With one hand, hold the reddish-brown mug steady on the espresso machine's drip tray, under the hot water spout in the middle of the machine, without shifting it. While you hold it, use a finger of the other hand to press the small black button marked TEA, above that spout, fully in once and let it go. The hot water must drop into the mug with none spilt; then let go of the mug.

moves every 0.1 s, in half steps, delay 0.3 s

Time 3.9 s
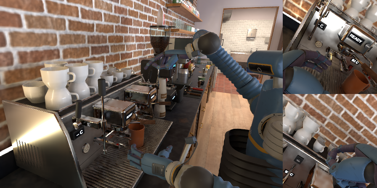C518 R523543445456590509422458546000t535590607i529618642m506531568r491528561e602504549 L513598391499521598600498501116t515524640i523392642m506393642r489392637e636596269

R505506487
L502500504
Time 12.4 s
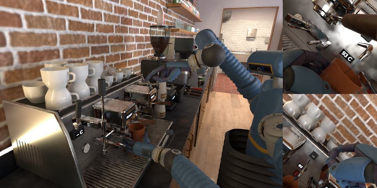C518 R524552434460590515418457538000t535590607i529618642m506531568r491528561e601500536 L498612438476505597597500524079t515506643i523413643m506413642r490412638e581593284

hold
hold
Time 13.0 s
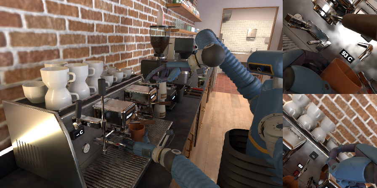C518 R524552434460590515418457538000t535590607i529618642m506531568r491528561e601500536 L498612438476505597597500524079t515506643i523413643m506413642r490412638e581593284

hold
hold
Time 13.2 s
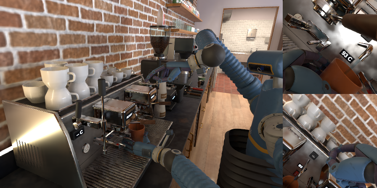C518 R524552434460590515418457538000t535590607i529618642m506531568r491528561e601500536 L498612438476505597597500524079t515506643i523413643m506413642r490412638e581593284

hold
hold
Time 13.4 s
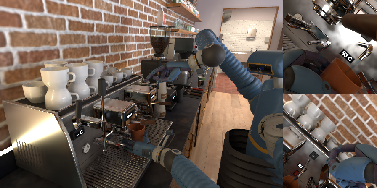C518 R524552434460590515418457538000t535590607i529618642m506531568r491528561e601500536 L498612438476505597597500524079t515506643i523413643m506413642r490412638e581593284

hold
Lt500490502m500506500
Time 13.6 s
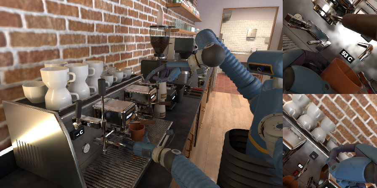C518 R524552434460590515418457538000t535590607i529618642m506531568r491528561e601500536 L498612438476505597597500524079t515506643i523413643m506413642r490412638e581593284

hold
hold
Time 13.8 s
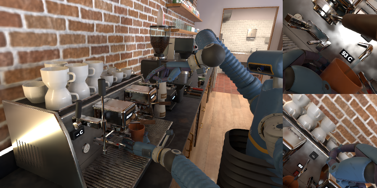C518 R524552434460590515418457538000t535590607i529618642m506531568r491528561e601500536 L498612438476505597597500524079t515506643i523413643m506413642r490412638e581593284

hold
hold
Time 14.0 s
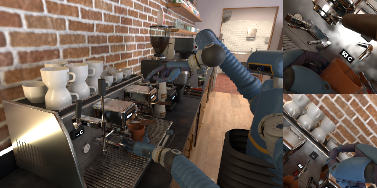C518 R524552434460590515418457538000t535590607i529618642m506531568r491528561e601500536 L498612438476505597597500524079t515507643i523413643m506413642r490412638e581593284

hold
hold
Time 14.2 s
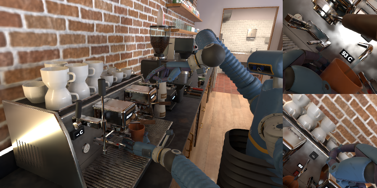C518 R524552434460590515418457538000t535590607i529618642m506531568r491528561e601500536 L498612438476505597597500524079t515507643i523413643m506413643r490412638e581593284

hold
hold
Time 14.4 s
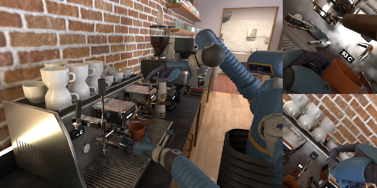C518 R524552434460590515418457538000t535590607i529618642m506531568r491528561e601500536 L498612438476505597597500524079t515507643i523413643m506413643r490412638e581593284

hold
hold
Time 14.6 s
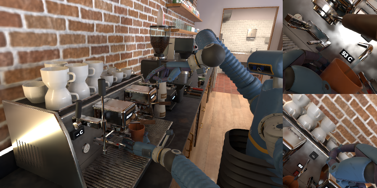C518 R524552434460590515418457538000t535590607i529618642m506531568r491528561e601500536 L498612438476505597597500524079t515507643i523413643m506413643r490412638e581593284

hold
hold
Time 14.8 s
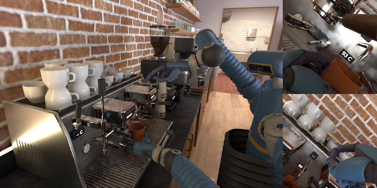C518 R524552434460590515418457538000t535590607i529618642m506531568r491528561e601500536 L498612438476505597597500524079t515507643i523413643m506413643r490412638e581593284

hold
hold
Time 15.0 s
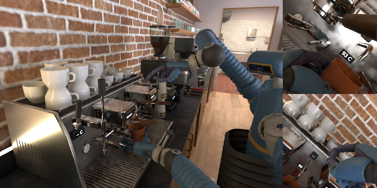C518 R524552434460590515418457538000t535590607i529618642m506531568r491528561e601500536 L498612438476505597597500524079t515507643i523413643m506413643r490412638e581593284

hold
hold
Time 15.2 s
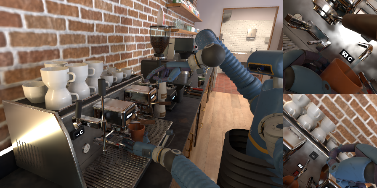C518 R524552434460590515418457538000t535590607i529618642m506531568r491528561e601500536 L498612438476505597597500524079t515507643i523413643m506413643r490412638e581593284

hold
hold
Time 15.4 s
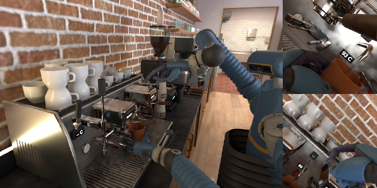C518 R524552434460590515418457538000t535590607i529618642m506531568r491528561e601500536 L498612438476505597597500524079t515507643i523413643m506413643r490412638e581593284

hold
hold
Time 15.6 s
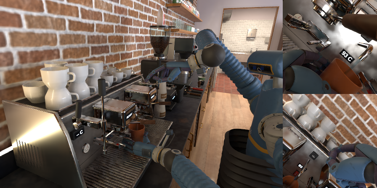C518 R524552434460590515418457538000t535590607i529618642m506531568r491528561e601500536 L498612438476505597597500524079t515507643i523413643m506413643r490412638e581593284

hold
hold
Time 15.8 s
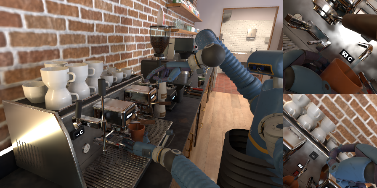C518 R524552434460590515418457538000t535590607i529618642m506531568r491528561e601500536 L498612438476505597597500524079t515507643i523413643m506413643r490412638e581593284

hold
hold
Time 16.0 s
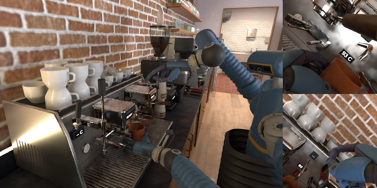C518 R524552434460590515418457538000t535590607i529618642m506531568r491528561e601500536 L498612438476505597597500524079t515507643i523413643m506413643r490412638e581593284

Lt500495501i500504500m500503500r500502500
Lt500501500i500500501m500501500r500501500
Lt500501502i500499500m500499500r500499500
Lt500498503
Lt500501500i500499500m500499500r500498500
Lt500504497i500499500m500498500
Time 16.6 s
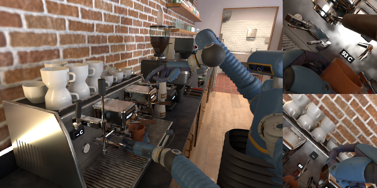C518 R524552434460590515418457538000t535590607i529618642m506531568r491528561e601500536 L498612438476505597597500524082t515509643i523412643m506412643r490411638e581593284

Lt500508497i500495500m500495500r500495500
Lt500508498i500490499m500489499r500490500
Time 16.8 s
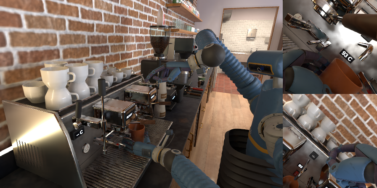C518 R524552434460590515418457538000t535590607i529618642m506531568r491528561e601500536 L498612438476505597597500524080t515507645i523412643m506412643r490411638e581593284

Lt500509499i500488500m500488500r500489500
Li500492500m500492500
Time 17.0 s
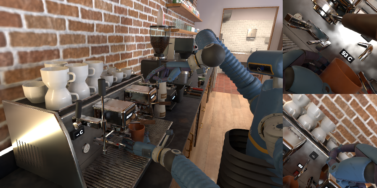C518 R524552434460590515418457538000t535590607i529618642m506531568r491528561e601500536 L498612438476505597597500524085t515511643i523411643m506410643r489409638e581593284

Lt500503499m500497500
Lt500500499
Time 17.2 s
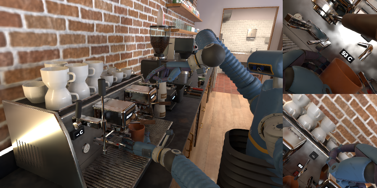C518 R524552434460590515418457538000t535590607i529618642m506531568r491528561e601500536 L498612438476505597597500524098t515516642i523403643m506403642r489402638e581593284

L505496493
L509494477
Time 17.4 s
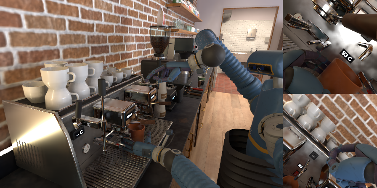C518 R524552434460590515418457538000t535590607i529618642m506531568r491528561e601500536 L498612438476505597597500524106t515519642i523398643m506398643r489398638e581593284

L517494456
L527494436498500498500
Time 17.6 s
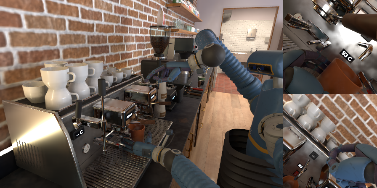C518 R524552434460590515418457538000t535590607i529618642m506531568r491528561e601500536 L498612438476505597597500524106t515519641i523398643m506398642r489398638e581593284

L534494426496500496500
L537494423496500496500e602472464
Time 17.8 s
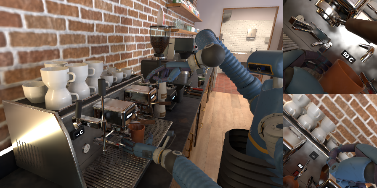C518 R524552434460590515418457538000t535590607i529618642m506531568r491528561e601500536 L499611435476505597597500524106t515519641i523398643m506398642r489398638e583592282

L539496425495500495500e603468470
L539498425495500495500e602454476
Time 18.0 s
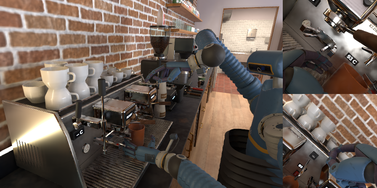C518 R524552434460590515418457538000t535590607i529618642m506531568r491528561e601500536 L502611428476506597597500524106t515519641i523398643m506398642r489398638e591589279

L531496442496502496500e579456485
L519496474498502498500e538478494
